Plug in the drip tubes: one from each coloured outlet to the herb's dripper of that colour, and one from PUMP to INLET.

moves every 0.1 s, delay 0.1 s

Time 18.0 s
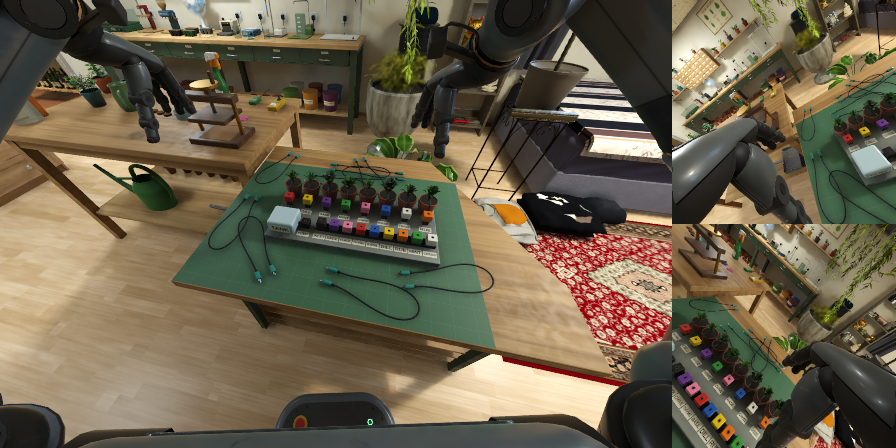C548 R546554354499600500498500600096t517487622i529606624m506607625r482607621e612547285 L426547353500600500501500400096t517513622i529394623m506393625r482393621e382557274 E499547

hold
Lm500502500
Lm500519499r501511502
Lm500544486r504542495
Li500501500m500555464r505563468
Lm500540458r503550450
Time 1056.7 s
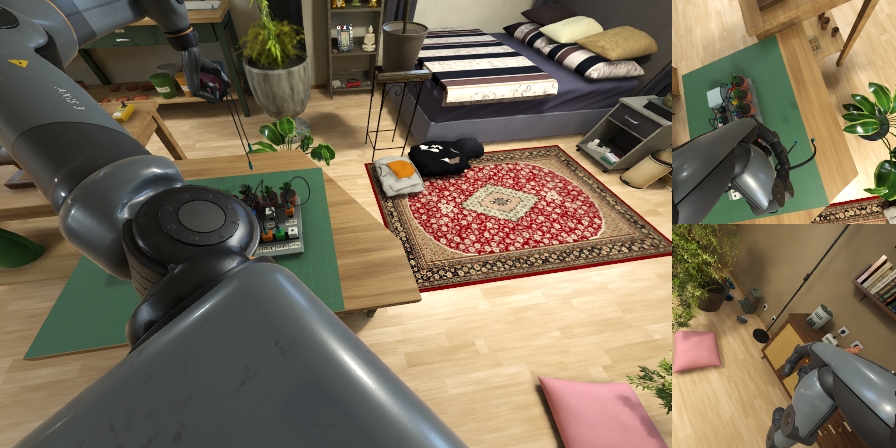C555 R621586235500600500557500418028t517516608i527577609m506544575r487540567e603515172 L426581413559574533565432535000t518462608i524450609m506455563r486457556e413527317 E543554

hold
hold
hold
hold
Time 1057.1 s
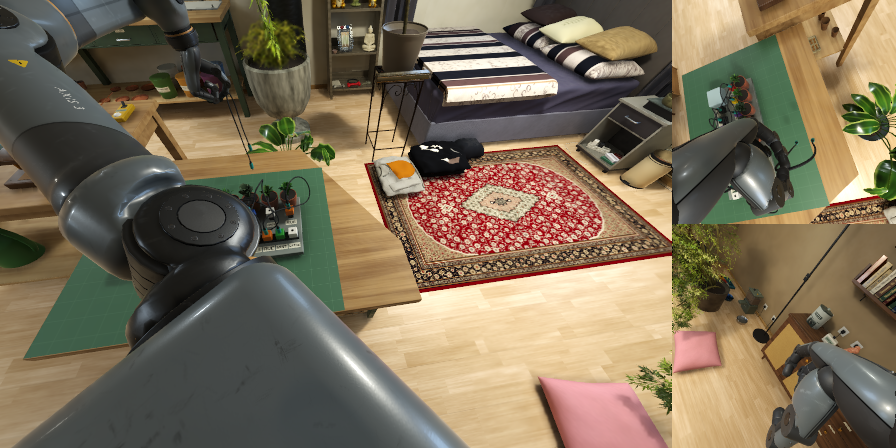C555 R621586235500600500557500418028t517516608i527577609m506544575r487540567e603515172 L426581413559574533565432535000t518462608i524450609m506455563r486457556e413527317 E543554

hold
hold
hold
hold
L505499500500501500500
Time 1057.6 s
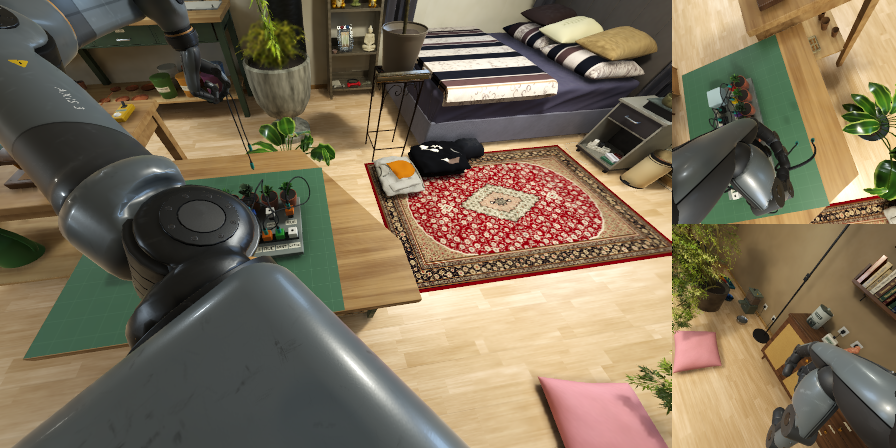C555 R621586235500600500557500418028t517516608i527577609m506544575r487540567e603515172 L426581413559574533565432535000t518462608i524450609m506455563r486457556e413527317 E543554

L510499500500502499500
L515500500500503499500
L520500500500505499500
L525500501500506498500
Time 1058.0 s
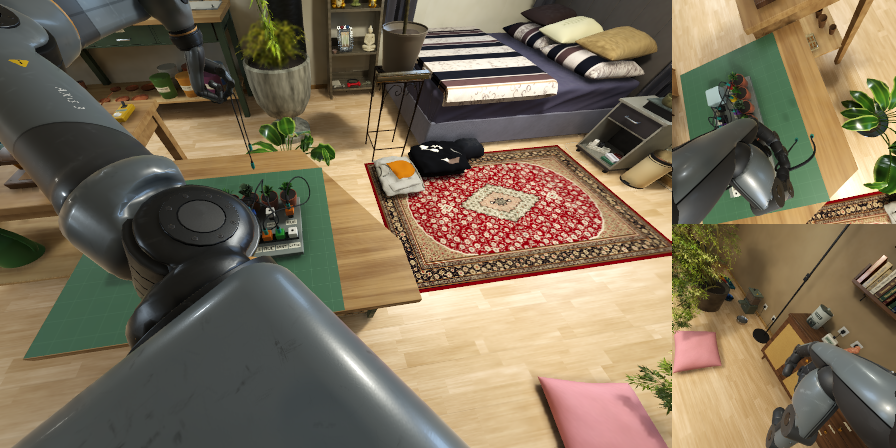C555 R621586235500600500557500418028t517516608i527577609m506544575r487540567e603515172 L431580413561573531565432533000t518462608i524450609m506455563r486457556e413527318 E543554

L530500501500507498500
L535499500501508498500
L541500498501509499500
L546500497502510499500
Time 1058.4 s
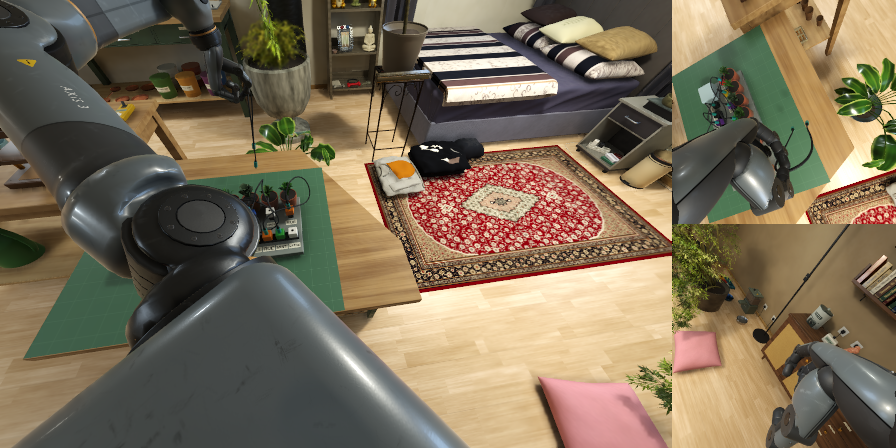C555 R621586235500600500557500418028t517516608i527577609m506544575r487540567e603515172 L445580413566571524567430525000t518462608i524450609m506455563r486457556e415528320 E543554

L549500495503512500500
L551500492503513501500
L550500489503513502500
L549499485503514502500
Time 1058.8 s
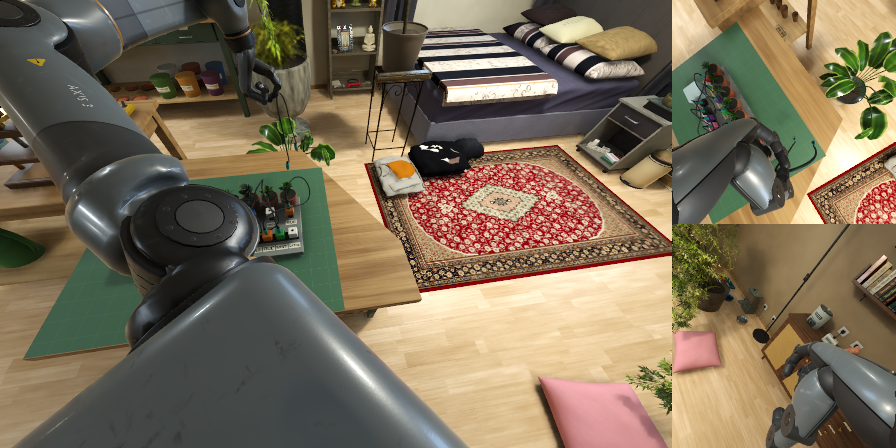C555 R621586235500600500557500418028t517516608i527577609m506544575r487540567e603515172 L466581410569571514570430510000t518462608i524450609m506455563r486457556e417529323 E543554

L546500482502514503500
L542501477502514504500
L539501472502515504500
L535501468501516504500
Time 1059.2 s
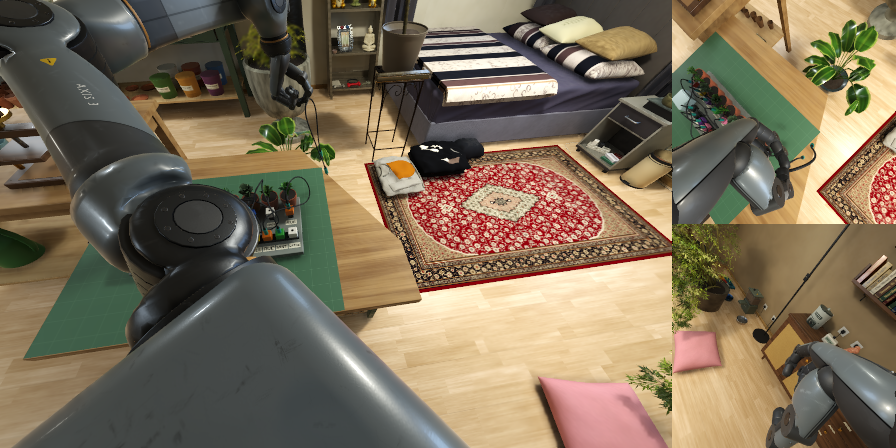C555 R621586235500600500557500418028t517516608i527577609m506544575r487540567e603515171 L486581400567574502574433491000t518462608i524450609m506455563r486457556e419529325 E543554

L532502464499515505500
L528503460498515506500
L525503458498515507500
L522503455498515507500
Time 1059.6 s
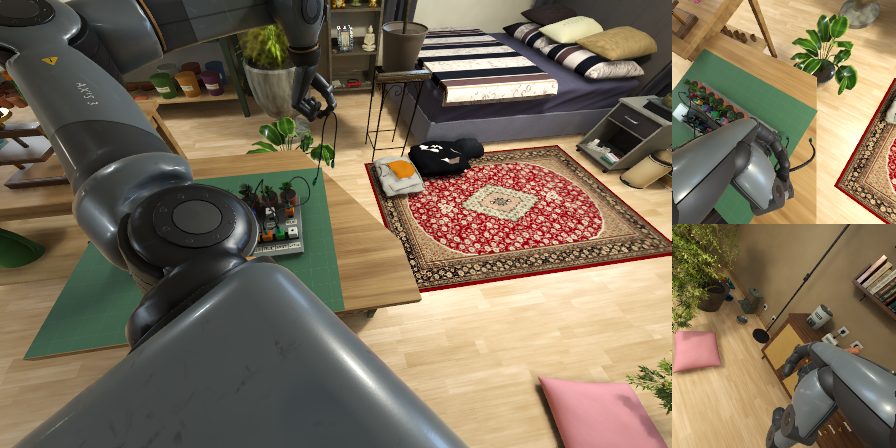C555 R621586235500600500557500418028t517516608i527577609m506544575r487540567e603515172 L499582383559580487576440474000t518462608i524450609m506455563r486457556e421529327 E543554

L519503454497514508500
L516504453497515508500
L515505453498516508500
L513506455498516508500
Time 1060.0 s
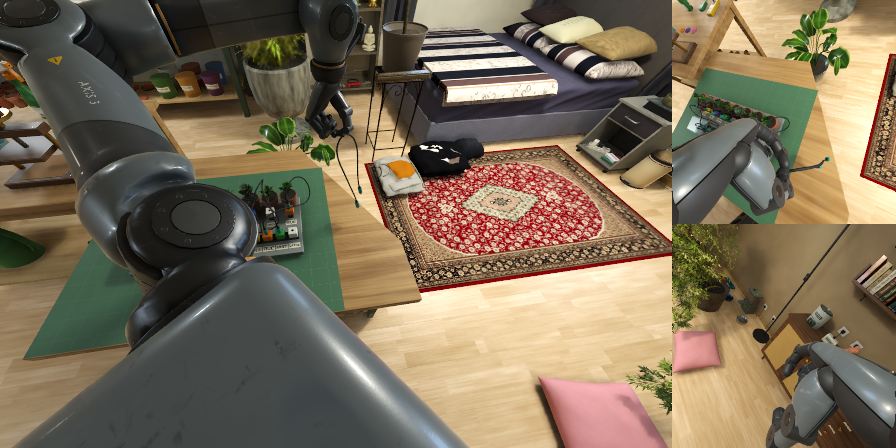C555 R621586235500600500557500418028t517516608i527577609m506544575r487540567e603515172 L506584362545585473575448459000t518462608i524450609m506455563r486457556e423530329 E543554

L512507457498517508500e511498508
L509509464499517508500e512500509
L507510473500517507500
L504514483500515507500
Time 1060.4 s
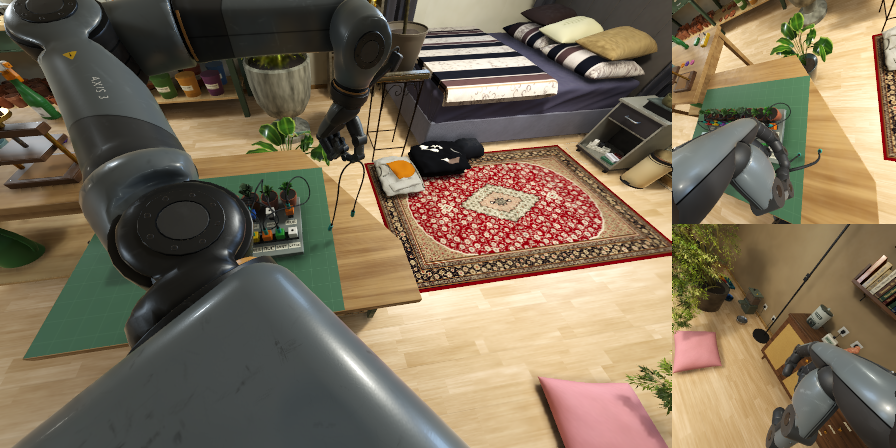C555 R621586235500600500557500418028t517516608i527577609m506544575r487540567e603515172 L509587345526589463568456441000t518462608i524450609m506455563r486457556e427530333 E543554

L502515491502513508500
L499518500508506508500
L497520507514500506500
L494523515516498505500
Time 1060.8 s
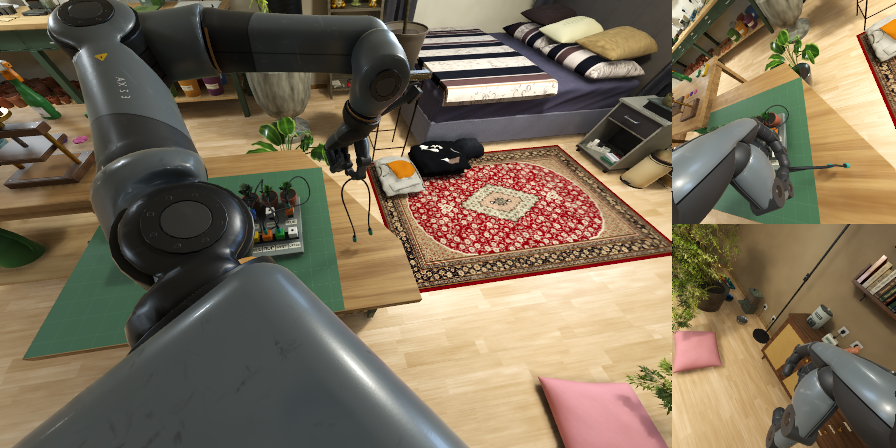C555 R621586235500600500557500418028t517516608i527577609m506544575r487540567e603515171 L509595343511594468563469429000t518462608i524450609m506455563r486457556e432532336 E543554

L492526523515498504500
L489530530513498503500
L488532535511498503500
L489535535509498502500
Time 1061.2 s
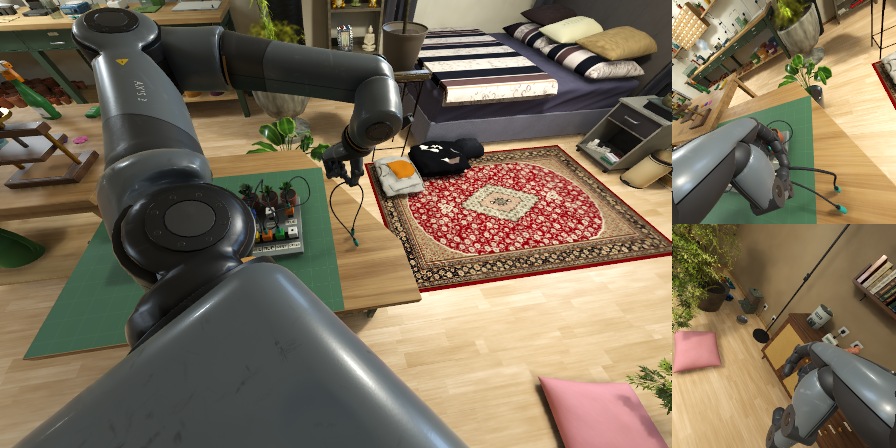C555 R621586235500600500557500418028t517516608i527577609m506544575r487540567e603515172 L505607354506599489566488426000t518462608i524450609m506455563r486457556e434535338 E543554

L489537534507498501500
L490539530505500500500
L491542528504502500500
L492544525503504501500
